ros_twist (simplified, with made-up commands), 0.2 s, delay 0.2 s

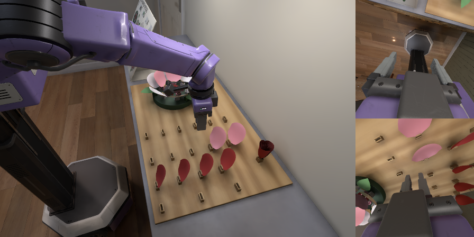R 584 -317 95, 7 -1 -100, -24 -97 -1, 21. L 270 107 257, 0 0 -100, 0 -100 0, 94. Base. Camera 387 -716 557, 21 68 -71, 95 -30 -1

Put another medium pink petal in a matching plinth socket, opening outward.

right_twist: {linear: {x: 0.001, y: -0.028, z: -0.034}, angular: {x: 0.00, y: 0.00, z: 0.09}}
right_gripper: {position: 0.021}
left_twist: {linear: {x: 0.000, y: 0.000, z: 0.000}, angular: {x: 0.00, y: 0.00, z: 0.00}}
left_gripper: {position: 0.094}
cmd_vel: {linear: {x: 0.000, y: 0.000}, angular: {z: 0.00}}
